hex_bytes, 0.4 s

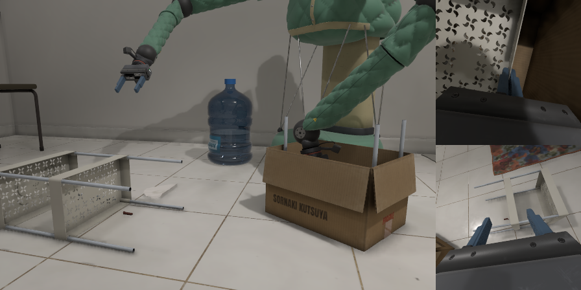R -351 16 1251, -23 67 -71, -95 0 31, 76. L 341 355 1006, 22 94 -26, -78 1 -63, 3. Camera 461, 0 19 98, 100 1 0

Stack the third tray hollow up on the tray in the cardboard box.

8008008008008008004F97B37FE8DA800800800FFF
